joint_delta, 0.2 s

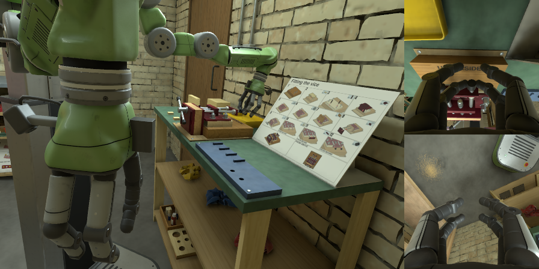R joints 26 -13 78 43 127 138 -9, 468 -384 962, 0 0 -100, -35 94 1, 27, tips 18 -22 147, 18 22 147, -18 22 147, -18 -22 147. L joints 46 20 61 12 55 -142 145, 400 529 945, -22 -21 -95, 71 -71 0, 30, tips 18 23 146, 18 -23 147, -18 -13 144, -18 15 145. Torso joints 772. Base. Camera 646 -554 1153, -37 88 -29, 91 40 8

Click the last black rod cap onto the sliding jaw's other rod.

R500500500500500500500501i500500500m500500500r500500500 L500499501500501500499501t500500500i500500500m500512495r500487494 B500500500
